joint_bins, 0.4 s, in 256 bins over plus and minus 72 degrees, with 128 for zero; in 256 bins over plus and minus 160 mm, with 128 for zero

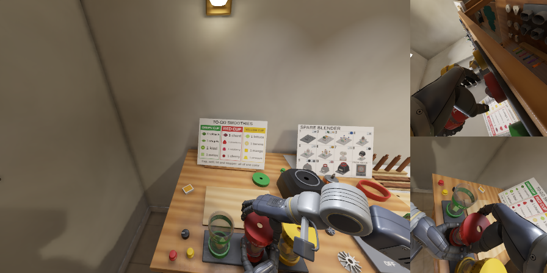R joints 70 83 -80 129 85 -66 10, 360 -138 164, -1 1 -100, 65 76 0, 84, tips 15 -1 125, 26 97 125, 7 99 125, -10 41 58, -21 41 52. L joints -29 -6 -40 104 -65 -36 -23, 357 -140 67, 98 1 -18, -1 100 1, 57, tips 15 -10 125, 22 -81 125, 5 -83 125, -13 -84 121, -27 -85 109. Torso joints 607. Base. Camera 121 8 614, 86 8 -50, 9 -100 0

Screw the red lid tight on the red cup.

109 129 128 142 89 96 212 179 130 128 128 128 128 128 127 127 128 127 129 127 128 128 128 128 128 128 128 127 128 128 113 128 128 128 128 128 128 128 128 128 128 128 128 128 128 128 129 128 128 128
